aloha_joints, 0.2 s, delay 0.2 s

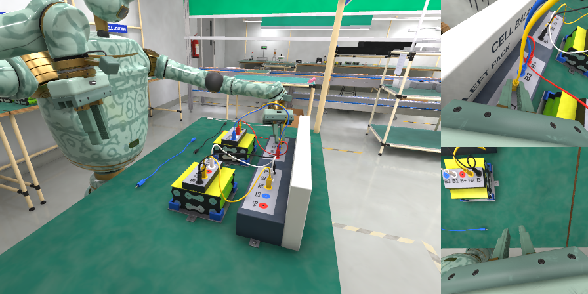R joints 133 84 -100 132 144 -120 79, 370 -348 249, 15 3 -99, 19 -98 0, 21. L joints 82 23 -65 42 127 -77 -42, 705 146 99, 23 -67 -71, -94 -33 1, 12. Torso joints 267. Base. Camera 752 -695 431, -29 86 -41, 95 32 1
[1.435, 0.395, -1.129, 0.733, 2.213, -1.345, -0.736, 0.11, 2.322, 1.464, -1.738, 2.308, 2.507, -2.103, 1.384, 0.19, 0.267, 0.000, 0.000, 0.000]

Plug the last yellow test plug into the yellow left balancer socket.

[1.413, 0.362, -1.119, 0.666, 2.206, -1.339, -0.790, 0.00, 2.321, 1.458, -1.739, 2.302, 2.506, -2.101, 1.382, 0.19, 0.267, 0.000, 0.000, 0.000]
